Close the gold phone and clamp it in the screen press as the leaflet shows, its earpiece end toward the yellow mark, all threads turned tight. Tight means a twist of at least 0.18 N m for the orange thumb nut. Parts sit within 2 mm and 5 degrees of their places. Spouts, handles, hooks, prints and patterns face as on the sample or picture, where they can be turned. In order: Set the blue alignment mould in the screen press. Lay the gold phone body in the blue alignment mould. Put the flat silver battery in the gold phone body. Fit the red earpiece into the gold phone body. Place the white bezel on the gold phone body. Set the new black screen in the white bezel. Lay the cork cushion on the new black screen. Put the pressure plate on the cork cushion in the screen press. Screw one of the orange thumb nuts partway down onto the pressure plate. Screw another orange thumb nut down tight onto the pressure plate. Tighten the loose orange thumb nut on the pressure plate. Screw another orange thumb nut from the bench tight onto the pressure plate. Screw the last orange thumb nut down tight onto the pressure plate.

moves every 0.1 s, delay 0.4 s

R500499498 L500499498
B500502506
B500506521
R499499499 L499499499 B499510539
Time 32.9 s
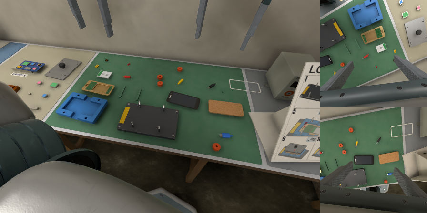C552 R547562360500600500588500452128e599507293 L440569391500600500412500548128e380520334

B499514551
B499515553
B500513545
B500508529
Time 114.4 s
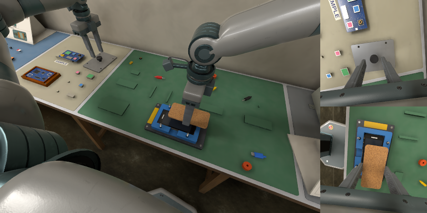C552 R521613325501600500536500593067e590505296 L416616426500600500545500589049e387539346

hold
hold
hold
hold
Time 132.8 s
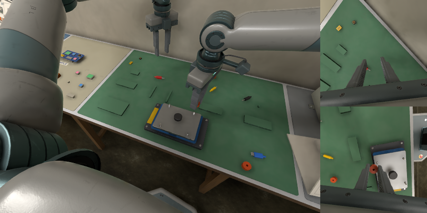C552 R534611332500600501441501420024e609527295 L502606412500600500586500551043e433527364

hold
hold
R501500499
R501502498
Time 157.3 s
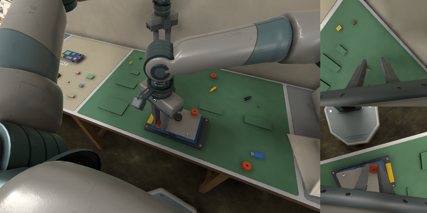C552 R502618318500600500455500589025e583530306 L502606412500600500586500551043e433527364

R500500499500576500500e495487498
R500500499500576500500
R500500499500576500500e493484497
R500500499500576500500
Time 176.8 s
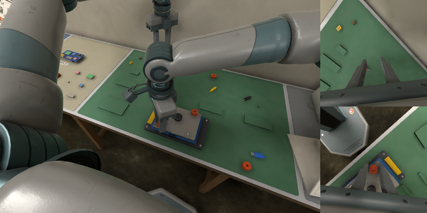C552 R502619318500600500441500581034e583532307 L503606412500600500586500551043e433527364

R500500499501429500500
R500499499501429501500
R500500498500429500500
R500499498500428500500e501509501
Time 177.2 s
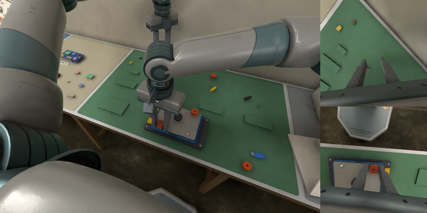C552 R502618318500600500403500524034e584535307 L503606412500600500586500551043e433527364

R501499499500440500500
R500499499500461500500
hold
hold
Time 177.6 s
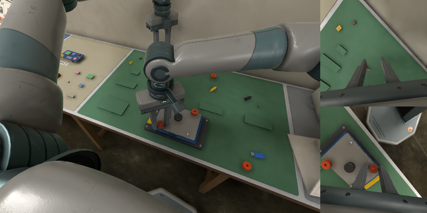C552 R502619318500600500420500440034e584538307 L503606412500600500586500551043e433527364

R500499499500499500480
hold
hold
hold
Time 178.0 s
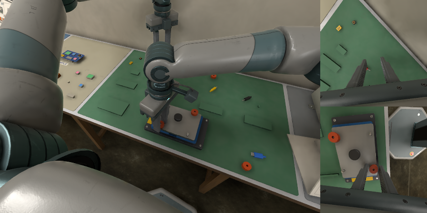C552 R502619318500600500444500417034e585539307 L503606412500600500586500551043e433527364

R500499499500511500500
R500499499500532500500
R500499499500552500500e501494499
R500499498500564500500
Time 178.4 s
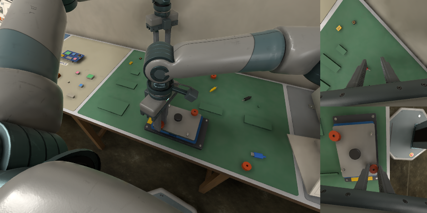C552 R502619318500600500445500417025e585539307 L503606412500600500586500551043e433527364

R500499498500569500500
R500499498500570500500
R500499498500571500500e499492499
R500499498500571500500
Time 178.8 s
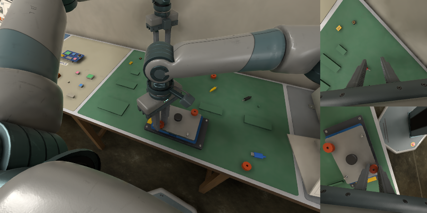C552 R502619318500600500414500449025e584537307 L502606412500600500586500551043e433527364

R500499498500571500500
R500499498500571500500
R500499498500571500500e498491499
R500499498500571500500
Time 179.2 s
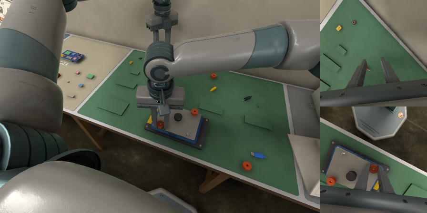C552 R502619318500600500403500524025e584534307 L502606412500600500586500551043e433527364

R500499499500571500500
R500499499500571500500e496490499
R500499499500571500500
R500499499500571500500
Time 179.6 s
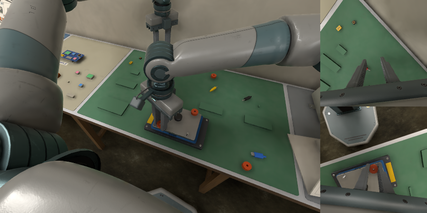C552 R502619318500600500449500586025e583532307 L502606412500600500586500551043e433527364

R500499499500571500500e496488498
R500499499500571500500
R500499499500571500500
R500499499500571500500e495485497
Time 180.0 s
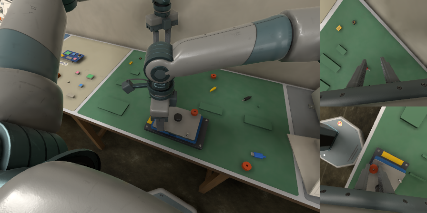C552 R502619318500600500524500597025e582528306 L502606412500600500586500551043e433527364

R500499499500571500500
R500499499500571500500
R500499499500571500500e493485497
R500499499500571500500
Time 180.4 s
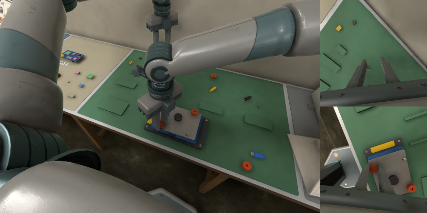C552 R502619318500600500586500551025e581524305 L502606412500600500586500551043e433527364

R500499499500571500500
R500498499500571500500e491481495
R500498499500571500500
R500498499500571500500
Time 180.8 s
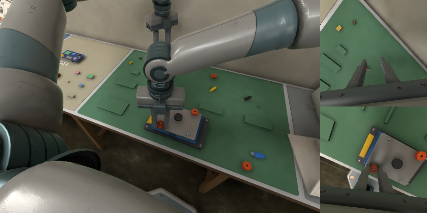C552 R502619318500600500594500466025e578518304 L502606412500600500586500551043e433527364

R500498499500559500500
R500498499500538500500
hold
hold
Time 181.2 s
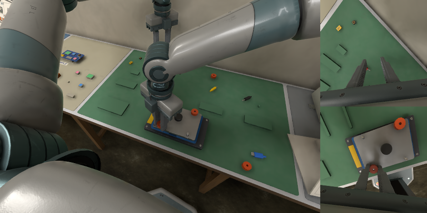C552 R502619318500600500551500414025e575512302 L503606412500600500586500551043e433527364

hold
hold
R500498499500501500510
R500498499500501500509
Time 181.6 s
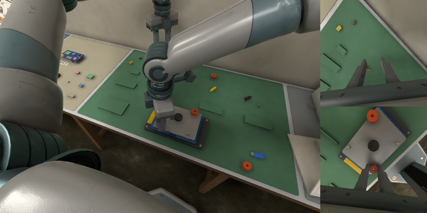C552 R502619318500600500521500402025e573509302 L503606412500600500586500551043e433527364

hold
hold
R501500499500496500500
R501500499500477500500e504507502
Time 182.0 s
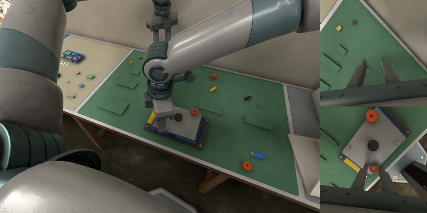C552 R501618318500600500520500402034e573509302 L503606412500600500586500551043e433527364

R501499499500456500500
R500499498500439500500
R500499498500432500500e512523507
R500500499500429500500
R500499499500428500500e511519505
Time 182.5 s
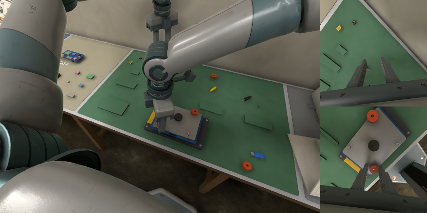C552 R502618318500600500532500405034e574510302 L503606412500600500586500551043e433527364

R501499499500428500500
R500499499500427500500
R500500498500427500500
R500500499500427500500e507518504
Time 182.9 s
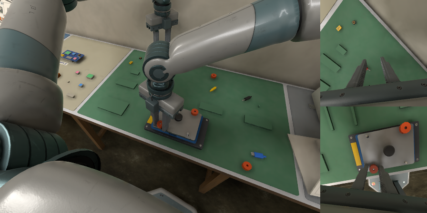C552 R501619318500600500587500451034e578517304 L503606412500600500586500551043e433527364

R500499499501428500500
R501499499501432500500
R500499498500450500500
hold
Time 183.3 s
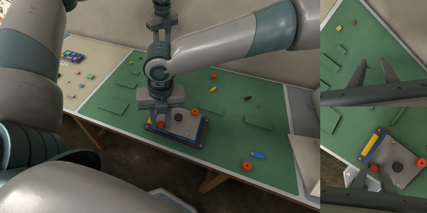C552 R501619318500600500596500529034e581523305 L503606412500600500586500551043e433527364

R501499499500488500500
R501499499500496500480
hold
hold
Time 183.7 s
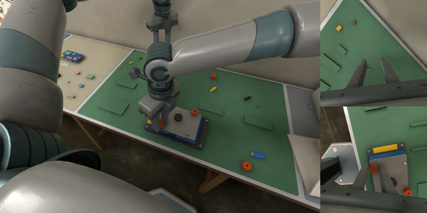C552 R501619318500600500555500583034e582527306 L503606412500600500586500551043e433527364

hold
R500499499500504500500
R500499499500522500500e498495499
R500499499500543500500
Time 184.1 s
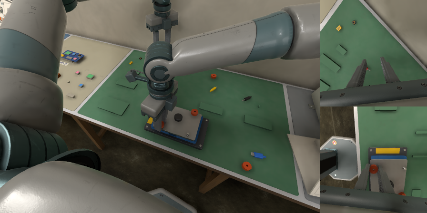C552 R502619318500600500550500587025e582527306 L503606412500600500586500551043e433527364

R500499499500560500500
R500499499500567500500e496485497
R500499498500570500500
R500499498500571500500
R500499498500571500500
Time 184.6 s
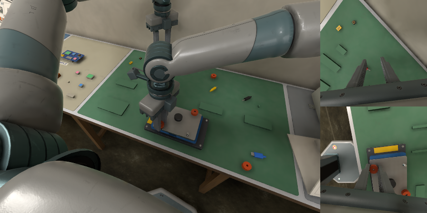C552 R502619318500600500578500563025e581525305 L503606412500600500586500551043e433527364

R500499498500571500500e491485497
R500499498500571500500
R500499498500571500500
R500499498500572500500e489481495
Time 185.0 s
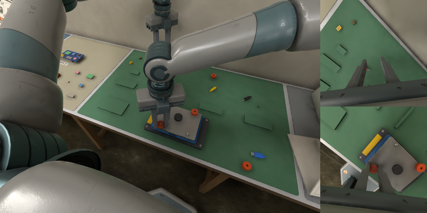C552 R502619318500600500600500491025e579519304 L503606412500600500586500551043e433527364

R500499498500568500500
R500499499500550500500
R500499499500529500500
hold
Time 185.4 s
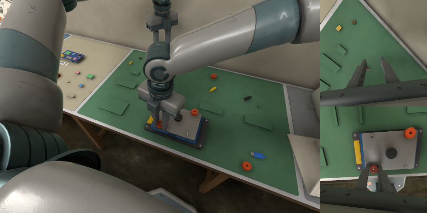C552 R502619318500600500571500430025e576514303 L502606412500600500586500551043e433527364

hold
hold
hold
R499499499500500500510
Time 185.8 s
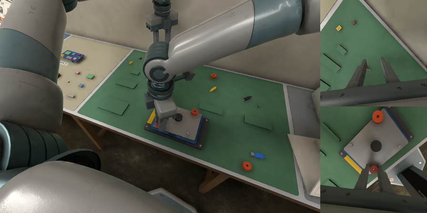C552 R502619318500600500527500404025e574510302 L502606412500600500586500551043e433527364

R499499499500500500508
hold
hold
R501499498500488500500
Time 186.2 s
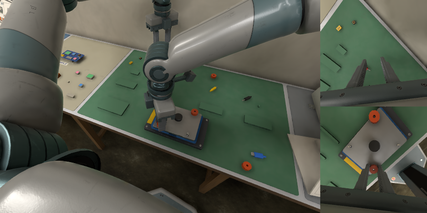C552 R502619318500600500525500403025e574510302 L502606412500600500586500551043e433527364

R501499498500467500500e507511503
R501499498500447500500
R501499499500435500500
R501499499500430500500e511522506
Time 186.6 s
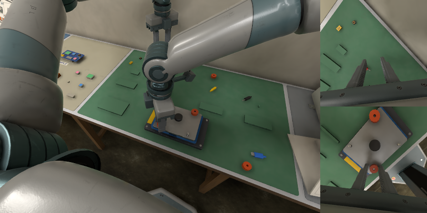C552 R501619318500600500526500403033e574510302 L503606412500600500586500551043e433527364

R500499499500428500500
R500499499500428500500
R500500499500427500500e507520505
R501500499501428500500
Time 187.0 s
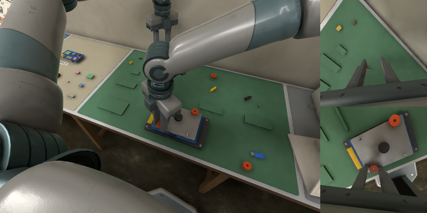C552 R502618318500600500573500431033e577515303 L503606412500600500586500551043e433527364

R501499499501428500500
R500499499501428500500
R500499499500427500500e504515503
R500500499500439500500
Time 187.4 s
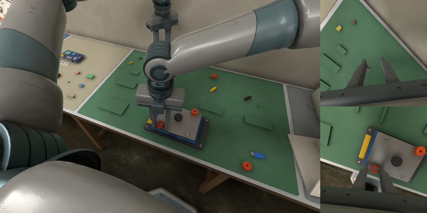C552 R502619318500600500600500505033e580521305 L503606412500600500586500551043e433527364

R501499499500461500500
hold
hold
R500499499501498500481
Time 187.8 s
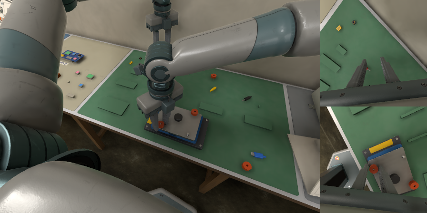C552 R501619318500600500566500575033e582526306 L503606412500600500586500551043e433527364

hold
hold
hold
R500499499500512500500
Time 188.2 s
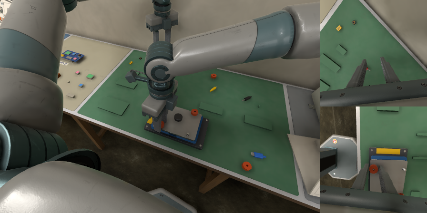C552 R502619318500600500546500589033e582527306 L503606412500600500586500551043e433527364

R500499499500533500500
R500499499500553500500
R500499499500565500500e494488498
R500499499500569500500
R500499499500571500500
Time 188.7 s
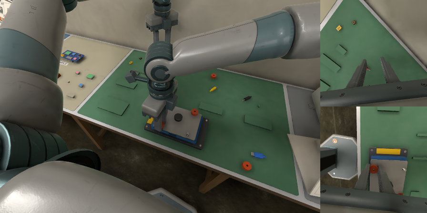C552 R502619318500600500555500583025e582527306 L502606412500600500586500551043e433527364

R500499499500572500500e492485497
R500499499499573500500
R500499499499573500500
R500499499499573500500e490482496
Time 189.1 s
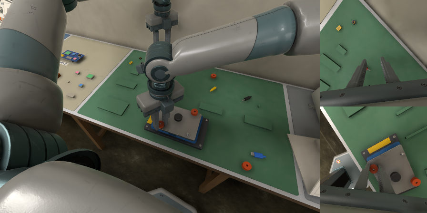C552 R502619318500600500596500526025e581522305 L502606412500600500586500551043e433527364

R500499499500573500500
R500499499500573500500
R500499498500561500500
R500499499500541500500
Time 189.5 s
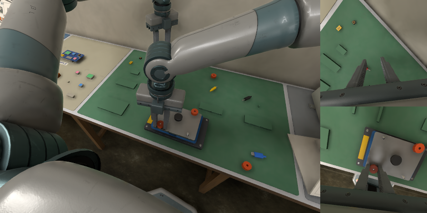C552 R502618318500600500587500451026e578517304 L502606412500600500586500551043e433527364

R500499499
hold
hold
hold
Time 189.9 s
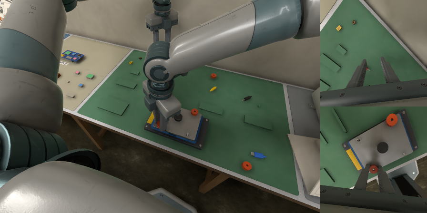C552 R502619318500600500542500409026e575511302 L502606412500600500586500551043e433527364

R500499499500502500510
R500499499500502500508
hold
hold
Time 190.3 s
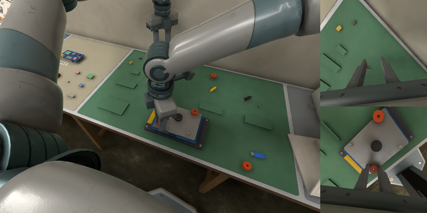C552 R502619318500600500532500405025e575511302 L503606412500600500586500551043e433527364

L501499498500499500496
R500496499500499500500 L502499494500494500500
R500493498500497500500 L504499488500487500500
R502484498500488500500 L508499478501474500500e499493498
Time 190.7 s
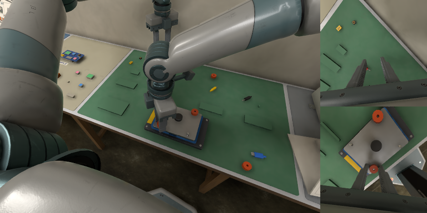C552 R502619318500600500531500405033e575511302 L503606412500600500586500551043e433527364

R505476496501478500510 L512499468501463500500e499489497
R513473492501466500500 L515500459500453500500e502486497
R523476487500456500500 L517500454500447500500e503486497
R536485482500449500500 L518500453499444500500e505486497
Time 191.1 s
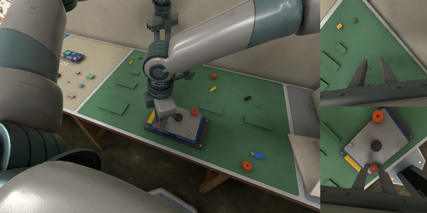C552 R502617318500600500534500406033e576510302 L504606409500600500579500562039e432526364

R546492478500445500500 L518501452499443500500e508486497
R552497475500443500500 L518501452499443500500e508484496
R554498473500442499500 L517501452500443500500e511484496
R554499472500442499500 L517500452500443500500e514482496
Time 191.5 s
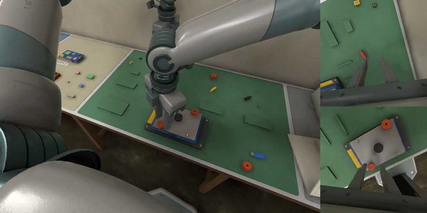C552 R508610315500600500571500429043e585509299 L509607397500600501535499594039e433521363

R554499472500442499500 L517500452500443500500e516482496
R554500473500442499500 L517500452499443499500e519481495
R554500473500442499500 L517501452499443499500e521480494
R554500473500443499500 L517501452499443499500e524479493
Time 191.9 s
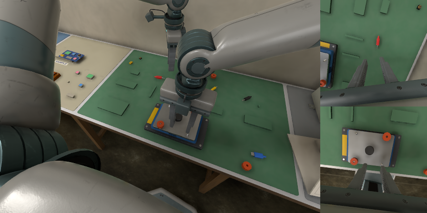C552 R522609308499600500597501477043e603513293 L514607384500600501481499598039e435515361

R554499472500443499500 L518500452499443500500e527478492
R554500472500442499500 L518500452499443500500e530478491
R555500473500442499500 L518500452499442500500e533476489
R554500473500443499500 L517501452500442500500
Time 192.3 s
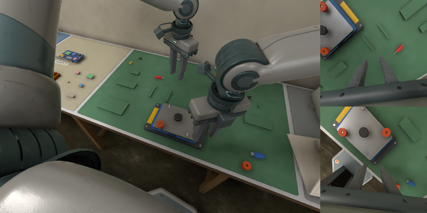C552 R542609299499600501588500547043e621517283 L520608367500600501422500562039e441508359

R551502474500446499500 L517501452500443500500
R541508478500455499500e535517456 L516501452500443500500
R531516484500466499500e524519469 L516501454499444499500
R518524491499479499500e514520486 L514505459499449499500
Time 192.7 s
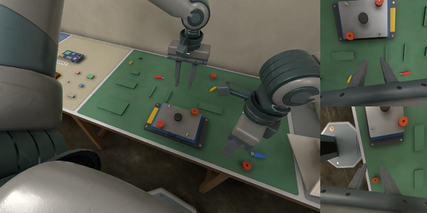C552 R557609292499600501550500587043e638522268 L525608354500600500401500512039e451500356

R508528495 L511510466499458499500
R502526498 L507518476500471500500
R500519500 L504523486500483500500e528502495
R499511500 L501523493
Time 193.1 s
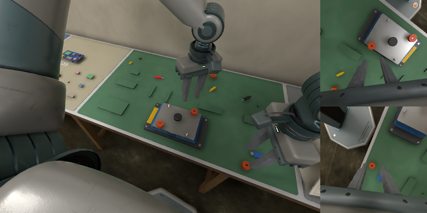C552 R570612286499600501504499600043e648528256 L531608339500600501413500451039e463491350

L500518497
L499511498
R499500499
hold
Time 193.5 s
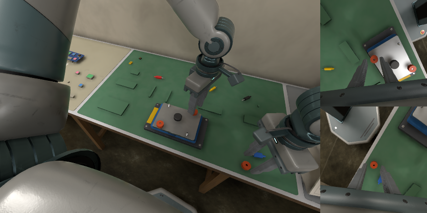C552 R571620285500600499498501600043e648533257 L533615332500600500433500426039e473490347

hold
hold
hold
L499499500
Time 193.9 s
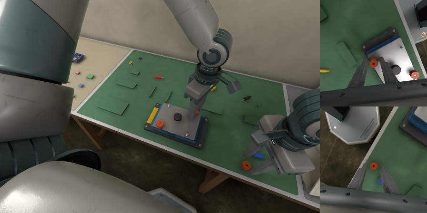C552 R571621285500600500498500600043e648533257 L534618331500600500434500425039e475491347

R498499500 L498499501
hold
hold
L499500500
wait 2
L499499499500499500474
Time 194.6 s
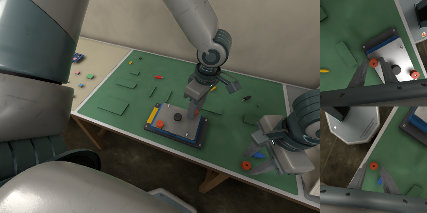C552 R571621286500600500498500600043e648533258 L533618332500600500434500425039e474491347

hold
hold
hold
hold
hold
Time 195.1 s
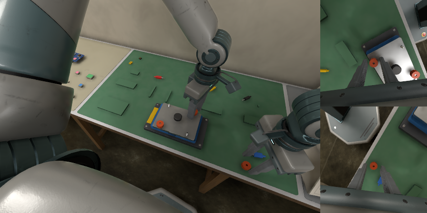C552 R571621286500600500498500600043e648533258 L533618332500600500434500425024e474491348

L499499499500523500500
L499499499500547500500e482530524
L499499499500566500500e473546534
L499499499500573500500
L499499500500575500500
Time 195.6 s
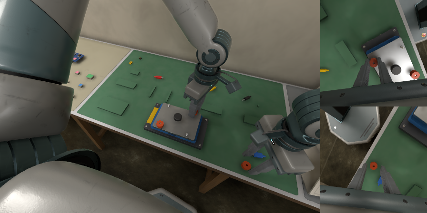C552 R571621286500600500498500600043e648533258 L533618332500600500426500432024e474492348

R499499499 L499499500500575500500
L499499500500575500500e490521512
L499499500500575500500
L500499500500576500500e496515507
